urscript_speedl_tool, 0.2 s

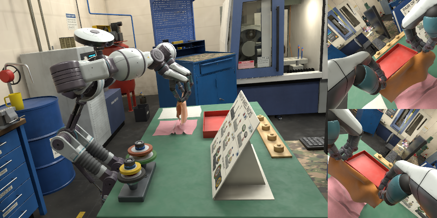R 50 344 1361, 0 100 0, 100 0 0, 0, tips 22 51 151, 29 70 153, 6 68 153. L 80 340 1542, 0 100 0, -94 0 34, 0, tips 22 -54 151, 30 -70 155, 6 -67 152. Base. Camera 546, -3 28 96, 99 11 0

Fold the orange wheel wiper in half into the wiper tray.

speedl(in_tool([0.013, 0.005, 0.000, 0.00, 0.00, 0.00]), a=5) # right
rq_move(255) # right
set_thumb([0.000, 0.000, 0.000]) # right
set_index([0.000, 0.000, 0.000]) # right
set_middle([0.000, 0.000, 0.000]) # right
speedl(in_tool([-0.009, -0.001, -0.002, 0.00, 0.00, 0.00]), a=5) # left
rq_move(254) # left
set_thumb([0.000, 0.000, 0.000]) # left
set_index([0.000, 0.000, 0.000]) # left
set_middle([0.000, 0.000, 0.000]) # left
set_base([0.000, 0.000, 0.00])
